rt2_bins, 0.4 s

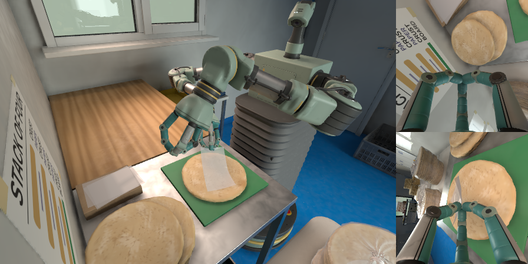R 471 8 94, 46 71 -54, -29 -45 -84, 2, tips 0 -10 147, 8 4 146, -8 5 146. L 716 132 271, 60 -3 -80, -80 5 -60, 0, tips 0 8 133, 6 -3 134, -6 -3 134. Base. Camera 903 467 583, -52 -65 -55, -79 61 3

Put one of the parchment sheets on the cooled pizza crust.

0 123 120 98 114 137 128 254 128 128 128 128 128 128 128 128 128 128 128 128 128 128 128 255 128 128 128 129 128 128 128 128 128 128 128 128
